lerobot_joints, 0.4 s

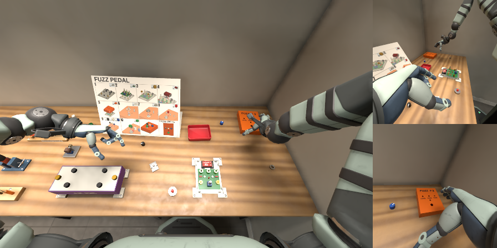R joints 142 15 -5 124 7 31 40, 522 -292 136, 37 33 -87, 69 -73 2, 81, tips 13 -31 89, 18 110 90, 3 111 91, -11 111 88. L joints 155 41 -22 112 -43 -58 -33, 349 241 233, -56 -50 -66, -66 75 -1, 38, tips 13 -5 105, 13 -74 105, 5 -37 62, -8 -34 55. Torso joints 739. Base. Head 0 52. Camera 129 1 645, 62 0 -78, 0 -100 0
{"right_j1.pos": 141.6, "right_j2.pos": 15.3, "right_j3.pos": -5.3, "right_j4.pos": 124.3, "right_j5.pos": 7.0, "right_j6.pos": 31.4, "right_j7.pos": 40.0, "right_grip.pos": 100, "right_thumb_x.pos": 12.7, "right_thumb_y.pos": -31.1, "right_thumb_z.pos": 88.9, "right_index_x.pos": 17.6, "right_index_y.pos": 109.8, "right_index_z.pos": 89.6, "right_middle_x.pos": 3.4, "right_middle_y.pos": 110.9, "right_middle_z.pos": 90.7, "right_ring_x.pos": -10.7, "right_ring_y.pos": 111.1, "right_ring_z.pos": 88.0, "left_j1.pos": 155.1, "left_j2.pos": 40.7, "left_j3.pos": -22.3, "left_j4.pos": 111.8, "left_j5.pos": -43.3, "left_j6.pos": -57.8, "left_j7.pos": -33.1, "left_grip.pos": 47, "left_thumb_x.pos": 12.8, "left_thumb_y.pos": -4.8, "left_thumb_z.pos": 104.7, "left_index_x.pos": 12.7, "left_index_y.pos": -73.7, "left_index_z.pos": 105.2, "left_middle_x.pos": 5.3, "left_middle_y.pos": -36.7, "left_middle_z.pos": 62.3, "left_ring_x.pos": -8.3, "left_ring_y.pos": -33.8, "left_ring_z.pos": 55.1, "t1.pos": 738.6, "forward.pos": 0.0, "left.pos": 0.0, "turn_left.pos": 0.0, "pan.pos": 0.0, "tilt.pos": 51.5}

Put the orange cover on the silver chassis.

{"right_j1.pos": 133.1, "right_j2.pos": 6.6, "right_j3.pos": 0.7, "right_j4.pos": 113.0, "right_j5.pos": 25.8, "right_j6.pos": 21.4, "right_j7.pos": 65.9, "right_grip.pos": 100, "right_thumb_x.pos": 12.6, "right_thumb_y.pos": -31.2, "right_thumb_z.pos": 88.7, "right_index_x.pos": 17.8, "right_index_y.pos": 110.3, "right_index_z.pos": 89.0, "right_middle_x.pos": 3.5, "right_middle_y.pos": 110.2, "right_middle_z.pos": 90.6, "right_ring_x.pos": -10.6, "right_ring_y.pos": 111.2, "right_ring_z.pos": 87.9, "left_j1.pos": 155.1, "left_j2.pos": 40.7, "left_j3.pos": -22.3, "left_j4.pos": 111.9, "left_j5.pos": -43.4, "left_j6.pos": -57.8, "left_j7.pos": -33.1, "left_grip.pos": 47, "left_thumb_x.pos": 12.7, "left_thumb_y.pos": -4.9, "left_thumb_z.pos": 104.7, "left_index_x.pos": 12.7, "left_index_y.pos": -73.6, "left_index_z.pos": 105.2, "left_middle_x.pos": 5.3, "left_middle_y.pos": -36.7, "left_middle_z.pos": 62.4, "left_ring_x.pos": -8.4, "left_ring_y.pos": -33.5, "left_ring_z.pos": 54.4, "t1.pos": 738.6, "forward.pos": 0.0, "left.pos": 0.0, "turn_left.pos": 0.0, "pan.pos": -0.1, "tilt.pos": 51.5}
